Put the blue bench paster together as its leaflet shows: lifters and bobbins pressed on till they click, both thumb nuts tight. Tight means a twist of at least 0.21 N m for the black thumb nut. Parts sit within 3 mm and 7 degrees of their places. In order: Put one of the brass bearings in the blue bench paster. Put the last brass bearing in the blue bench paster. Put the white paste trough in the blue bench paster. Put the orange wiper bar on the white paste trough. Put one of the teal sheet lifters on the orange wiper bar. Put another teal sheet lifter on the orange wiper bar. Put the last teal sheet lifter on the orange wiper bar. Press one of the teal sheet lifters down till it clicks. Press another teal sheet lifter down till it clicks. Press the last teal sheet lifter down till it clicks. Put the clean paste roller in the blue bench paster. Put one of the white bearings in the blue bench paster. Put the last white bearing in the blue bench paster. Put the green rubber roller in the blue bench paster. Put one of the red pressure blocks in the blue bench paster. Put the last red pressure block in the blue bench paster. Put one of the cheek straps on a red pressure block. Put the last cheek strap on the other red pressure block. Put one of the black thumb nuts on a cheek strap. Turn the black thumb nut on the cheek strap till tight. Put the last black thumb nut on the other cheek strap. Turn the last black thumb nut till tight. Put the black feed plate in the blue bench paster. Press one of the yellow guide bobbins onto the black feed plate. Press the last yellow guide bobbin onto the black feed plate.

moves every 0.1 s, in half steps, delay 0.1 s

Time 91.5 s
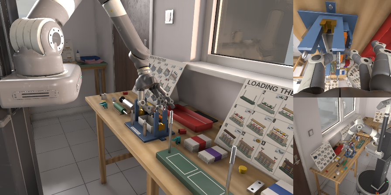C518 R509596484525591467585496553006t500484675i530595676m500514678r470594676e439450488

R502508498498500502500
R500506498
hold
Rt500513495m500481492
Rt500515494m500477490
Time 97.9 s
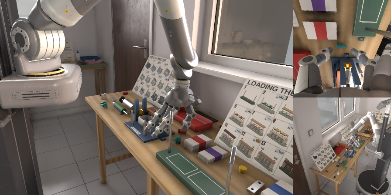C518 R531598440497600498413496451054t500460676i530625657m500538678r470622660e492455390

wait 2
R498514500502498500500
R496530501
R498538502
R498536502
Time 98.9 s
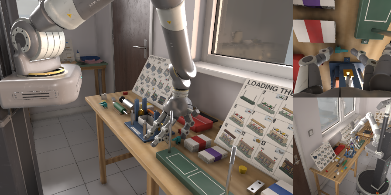C518 R531608440497600499413496451053t500461676i530625657m500537678r470622660e496461391

Rt500502499m500497499r500503497
Rt500504499i500496503m500493498r500499500
Ri500492507m500492497r500496503
Rt500505499i500492506r500495504
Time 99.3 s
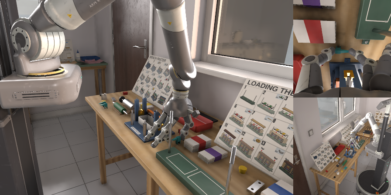C518 R531608440497600499413497451040t500467676i530624658m500530678r470620661e496462391

Rt500505499i500492506r500497503
Ri500492506m500494499r500498501
Ri500492505
Ri500492505r500497502
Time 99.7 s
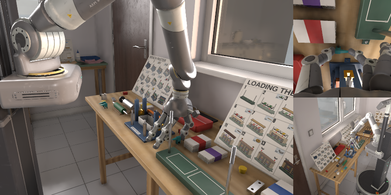C518 R531608440497600499413497451038t500467676i530614666m500529677r470612667e496462391

Ri500494504r500494504
Ri500493504
R500492500
R498482500
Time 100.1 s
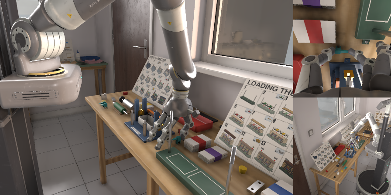C518 R531608440497600499413497451038t500468676i530604672m500529678r470606671e496461391

R498474500i500497501
R500470500
R500476498
R500484498
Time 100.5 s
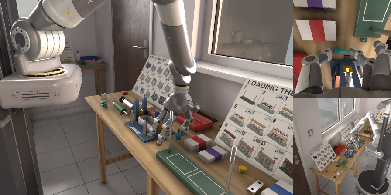C518 R531603440497600499413497451038t500468676i530600674m500529678r470606671e494458390

R500492500
hold
hold
R500482500
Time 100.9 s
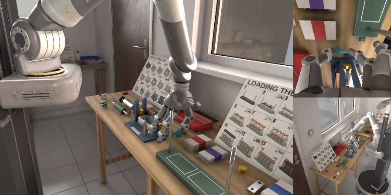C518 R531600440497600499413497451038t500468676i530600674m500529678r470606671e493457390

R500462500
R500436500
R500418500
R499406504e454454486
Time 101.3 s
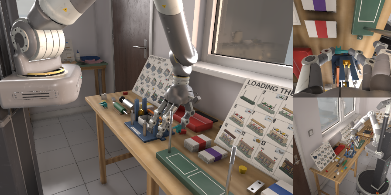C518 R531592440497600499413497451038t500468676i530600674m500529678r470606671e488451389

R493404513e460472467
R484414535e469480481
R477428558e477476511
R468452579500498500500
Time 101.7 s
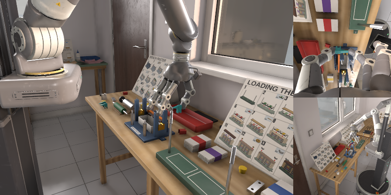C518 R529572444498600499413497451038t500468676i530600674m500529678r470606671e479443385

R461476590
R461494594
R461508592
R464528586502498500500
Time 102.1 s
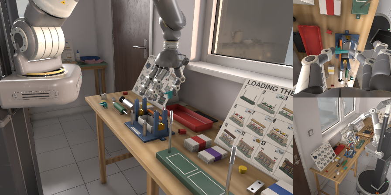C518 R520565465498600498413497450038t500468676i530600674m500529678r470606671e481440398

R469548575
R479566549
R488576524
R496572507e537540517
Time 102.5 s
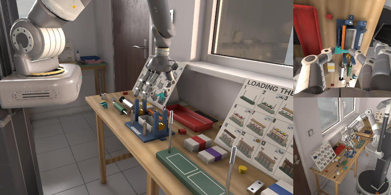C518 R514577479497600499414497449038t500468676i530600674m500529678r470606671e490448408

R500558500e528534510
R500540498500500498500e517522506
R498524500e509512504
R498510500e505504503
